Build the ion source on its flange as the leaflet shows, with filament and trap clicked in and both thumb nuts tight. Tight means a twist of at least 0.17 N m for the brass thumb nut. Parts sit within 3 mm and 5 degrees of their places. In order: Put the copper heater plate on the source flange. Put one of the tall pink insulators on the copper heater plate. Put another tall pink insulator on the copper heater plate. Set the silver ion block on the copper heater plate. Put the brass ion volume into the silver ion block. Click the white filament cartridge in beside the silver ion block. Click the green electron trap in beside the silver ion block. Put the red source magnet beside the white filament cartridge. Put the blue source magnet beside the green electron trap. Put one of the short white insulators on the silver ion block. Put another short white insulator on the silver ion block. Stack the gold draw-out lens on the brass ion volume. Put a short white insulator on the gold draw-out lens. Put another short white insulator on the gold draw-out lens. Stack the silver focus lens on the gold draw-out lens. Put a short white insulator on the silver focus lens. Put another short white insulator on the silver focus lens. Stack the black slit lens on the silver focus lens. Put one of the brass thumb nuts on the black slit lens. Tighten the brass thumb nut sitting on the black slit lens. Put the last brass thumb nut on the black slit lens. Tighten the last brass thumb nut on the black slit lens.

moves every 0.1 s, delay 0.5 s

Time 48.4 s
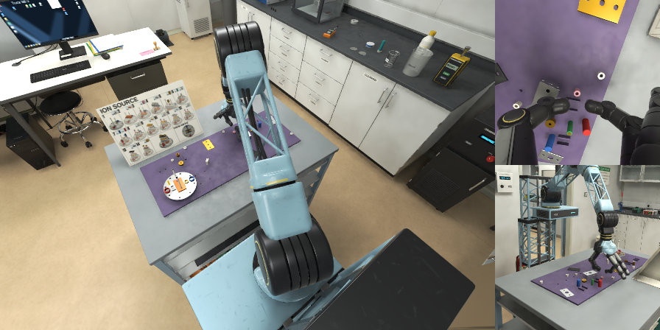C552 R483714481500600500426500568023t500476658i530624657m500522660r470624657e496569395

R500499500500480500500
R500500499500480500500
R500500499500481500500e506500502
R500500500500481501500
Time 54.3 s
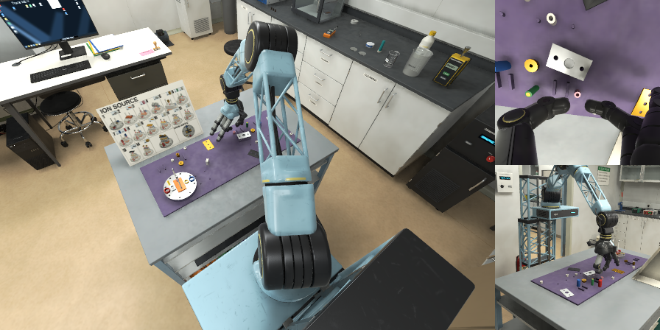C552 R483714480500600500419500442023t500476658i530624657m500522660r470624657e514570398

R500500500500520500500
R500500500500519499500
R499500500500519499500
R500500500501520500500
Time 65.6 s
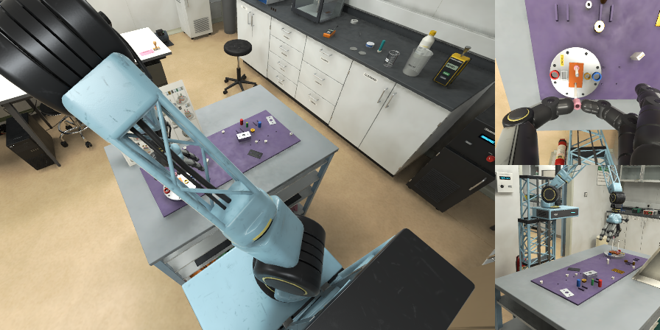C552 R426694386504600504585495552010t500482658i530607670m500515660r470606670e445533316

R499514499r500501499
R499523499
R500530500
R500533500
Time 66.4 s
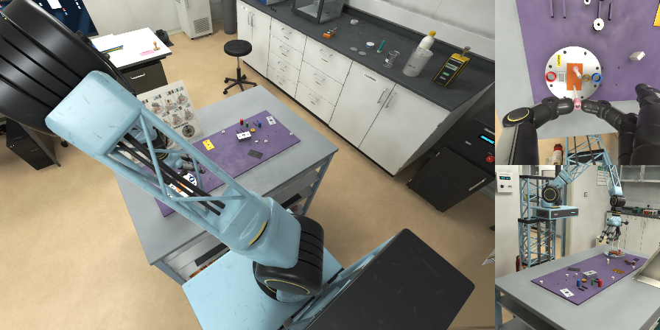C552 R426702386507599508585490551010t500482658i530607670m500515660r470607670e438539317

R500508499t500501499i500500499m500498499r500501499
R501502500t500499500i500504498m500501500r500505498
Rr500504498
Rt500499500m500501500
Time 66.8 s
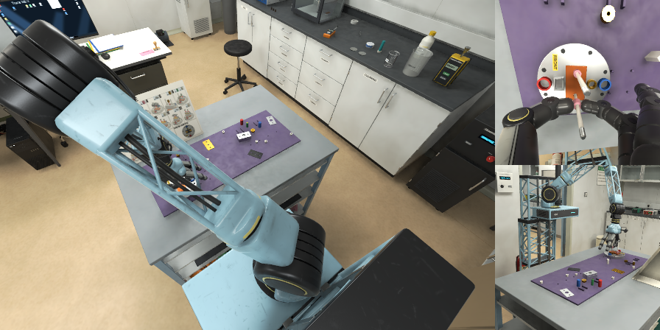C552 R426715386507599508585489551009t500482658i530605671m500515660r470606671e433547324

R500500500t500498500m500501500
Rt500496500m500503500
Rt500494500m500504500
hold
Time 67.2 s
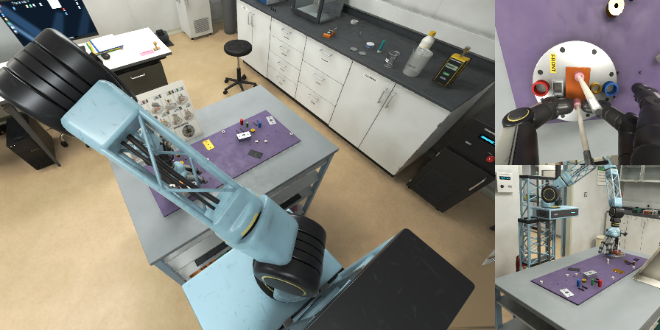C552 R426718386507599508585490551011t500481658i530605671m500516660r470607671e433548325

Rt500496501
hold
Rt500499500
hold
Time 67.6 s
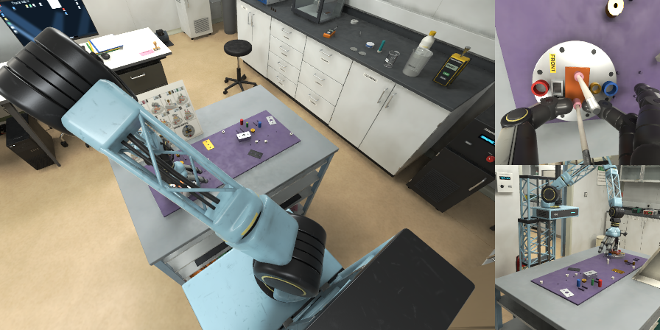C552 R426718386507599508585490551016t500479657i530606671m500518660r470607670e433548325

Rt500501500
Ri500502498r500502499
hold
R500493500t500501500r500502499
R500481500t500501500
R500466500i500506497r500505496
R501452500i500511493r500510493
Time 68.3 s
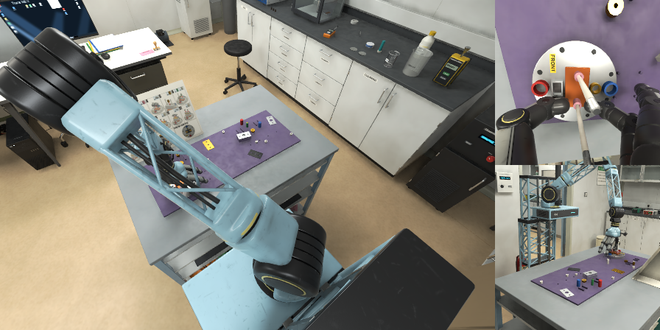C552 R426718386507599508585490551022t500476657i530606670m500521661r470607670e433548325

R501447501i500512491r500512491
R501450502499501499500i500510493r500509492
R505464506499504499500i500507495r500505496
R509482513499508500500i500504497r500505496
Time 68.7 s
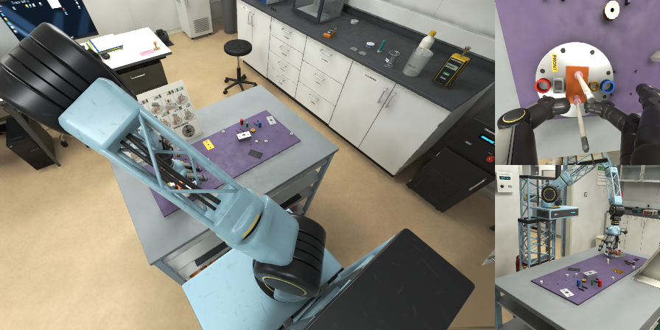C552 R426711386507599508585490551021t500476657i530609668m500521661r470610668e436544321

R516497520500512500500t500497500m500504499
R521505527499516500500t500493500m500507499
R525508531499519500500t500490501i500502498m500510500
R527509533499520501500t500489500m500511500
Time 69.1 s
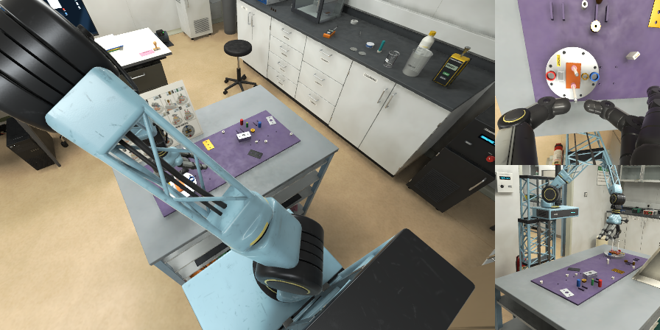C552 R427692387507599508586490550021t500477658i530623658m500521661r470619662e443533312

R527509533500520501500t500492500
R527510533500520501500m500504500
R527510533500520501500
R527510534500520501500
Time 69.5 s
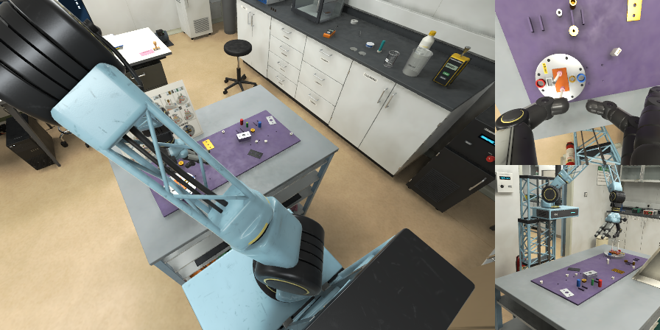C552 R435693396508600505595491531033t500471658i530623659m500527660r470624657e443536319

R528509533500520501500e498517528
R527509532500520501500e499518528
R527509532500520501500e501518528
R527509533501520502500e503518529
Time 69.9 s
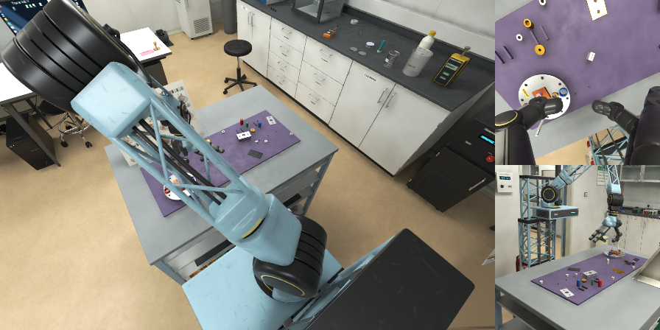C552 R445697409508600502600492503047t500464657i530623659m500534660r470624657e442542330

R527509533501520502500e504518529
R527510532501520501500
R527509533501520501500
R527510532500520501500
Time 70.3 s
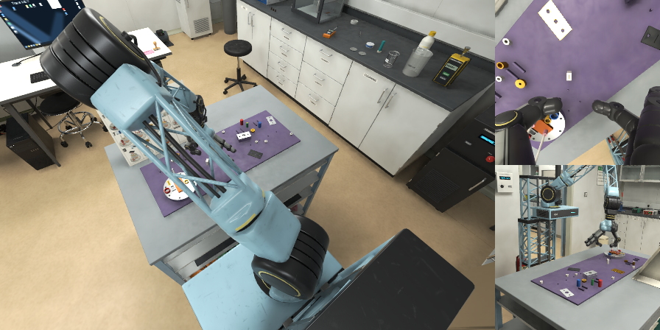C552 R457700422507600500596494474048t500463658i530623659m500534660r470624657e442549342

R527509532501520501500
R527510532501520501500
R527509533501520501500
R527509533501520501500
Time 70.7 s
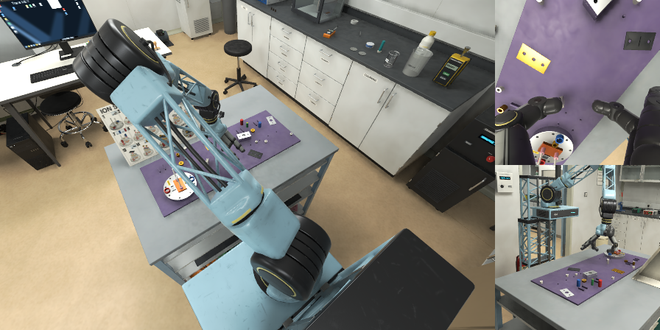C552 R467704435505600499585495448048t500463658i530623659m500534660r470625657e444557354

R526509532501520501500
R525509530502519501500
R524508528502518501500
R522507525502515501500
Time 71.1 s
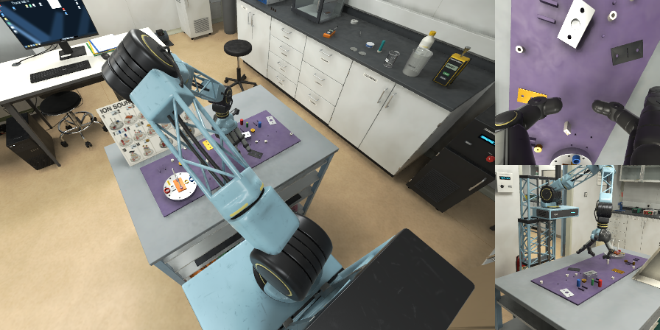C552 R478708449503600498567497426048t500463658i530623659m500534660r470625657e447566366

R518506521501513501500e509517516
R514505518501511501500
R512505514501509500500
R509503511501507500500
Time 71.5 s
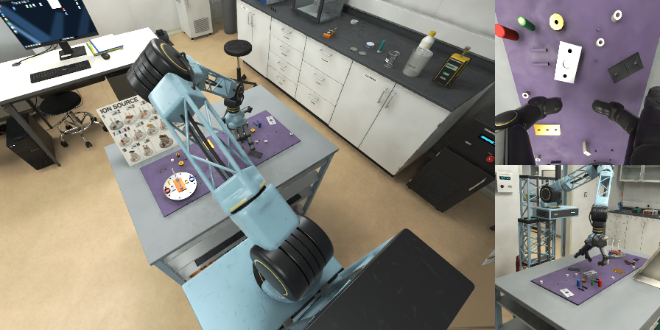C552 R488712461501600499545498411048t500463658i530623659m500534660r470625657e452574375

R506502507501504500500
hold
R501500501
R500499499500500500500
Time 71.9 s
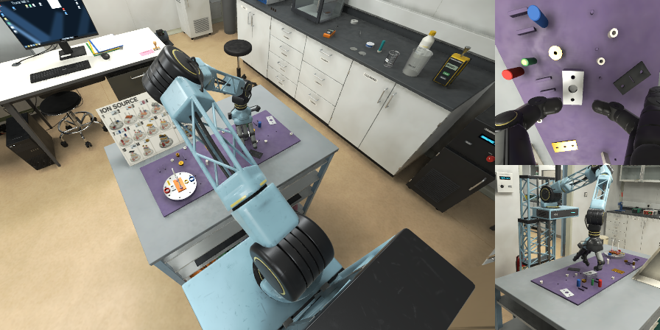C552 R495714469500600499528499404048t500463658i530623659m500534660r470625657e455580381

hold
hold
hold
R500507499
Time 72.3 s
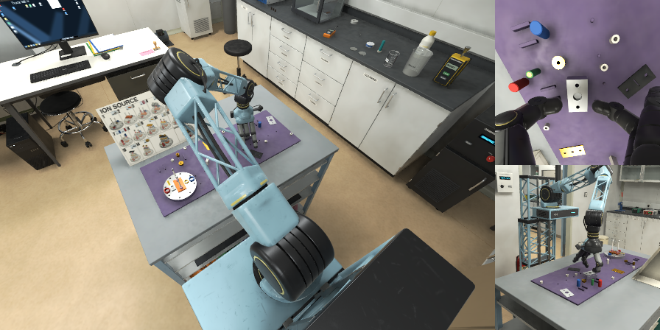C552 R497714470500600500526500403048t500463658i530623659m500534660r470625657e456581382

R500514499
R500519499
R500517500
R500513499
R500509500
R500505500
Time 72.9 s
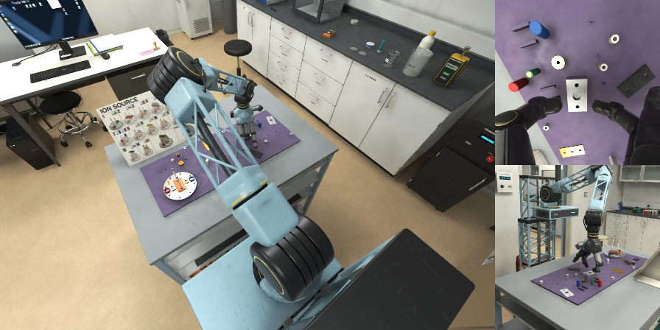C552 R496716470500600500526500403048t500463658i530623659m500534660r470625657e456583383

hold
hold
Rt500501500i500502498m500498500
Rt500505500m500495500
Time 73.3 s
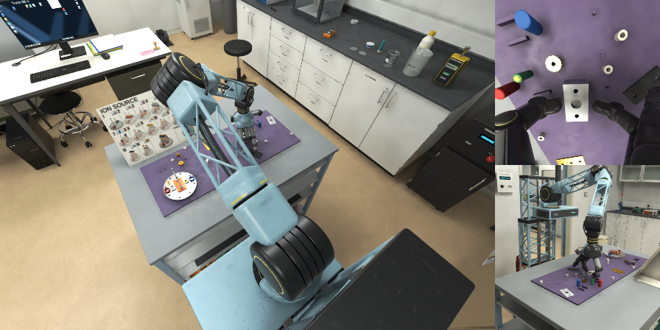C552 R496723470500600500526500403048t500463658i530623659m500534660r470625657e457586385

hold
Rm500495500
Rm500495500
Rt500501500m500495500
Rm500499500
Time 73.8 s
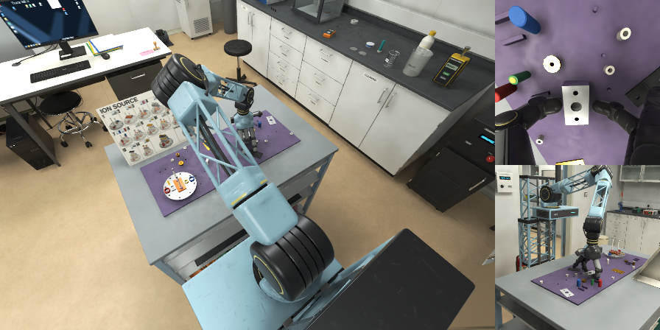C552 R496723470500600500526500403047t500463658i530622659m500533660r470625657e457586385

Rt500507498i500501499m500491496r500498502
Rt500513495i500497502m500482491r500494505
Rt500517493i500493505m500477488r500492506
Rt500515493i500493506r500492506
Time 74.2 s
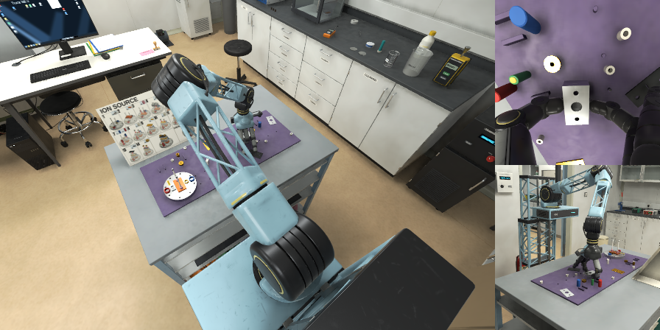C552 R496723470500600500526500403037t500467658i530622659m500527660r470625657e457586385

Rt500516493i500495503m500476488r500492506
Ri500497502r500492505
Ri500495503r500492505
Ri500492505r500492505
Rr500492505
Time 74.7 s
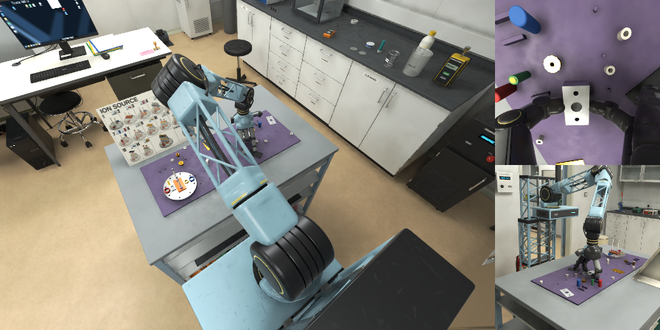C552 R496723470500600500526500403034t500469657i530612667m500526659r470616664e457586385

Ri500492505r500492505
Rr500492504
hold
R500499501
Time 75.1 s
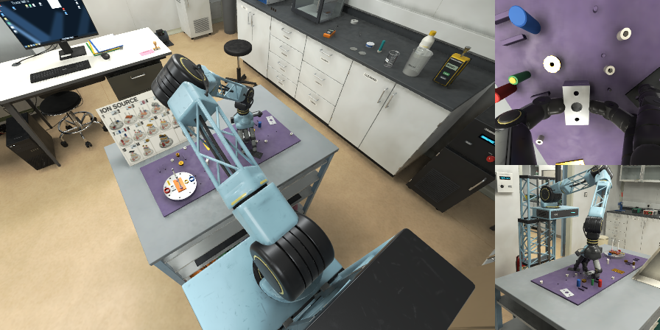C552 R496723470500600499526499403033t500469658i530610668m500526659r470607670e457587385

R500495501r500492504
R500489501
R499479500
R498471498501499501500i500497501e497481490
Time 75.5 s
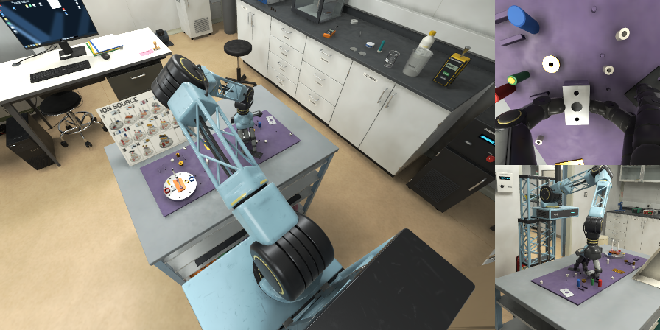C552 R496723470501600498526498403033t500469658i530608670m500526659r470603672e457587385

R493469492501495500500
R486476485500490500500i500497501
R479483477500485500500i500495502
R475487472500482500500
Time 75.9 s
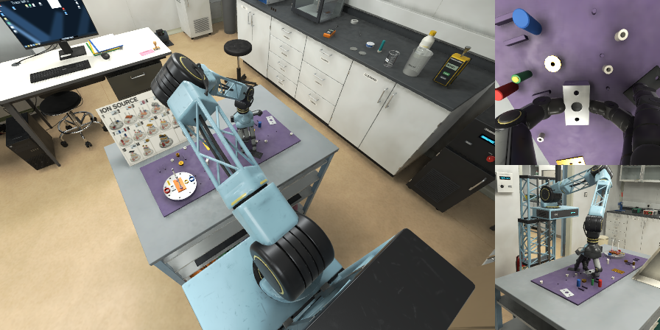C552 R496720470500600499526499403033t500469658i530603673m500526660r470596676e457584384

R472488469500481500500i500495502
R471489468499480500500
R472489469499480500500
R472489469500480500500e490480474
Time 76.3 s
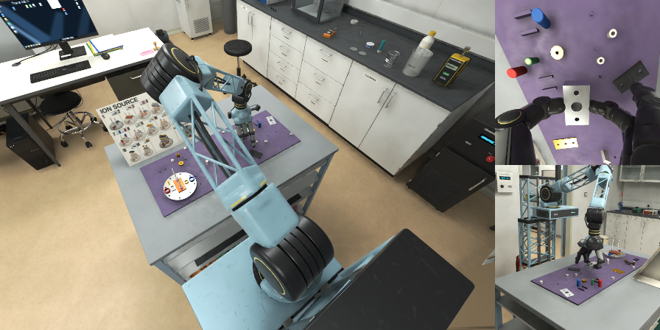C552 R492711465500600500538500407033t500469658i530599674m500526660r470595676e454575377

R472488469500480500500e490480473
R472488469500480500500e492480474
R472488469499480500500e495479475
R472489469499480499500e496480475
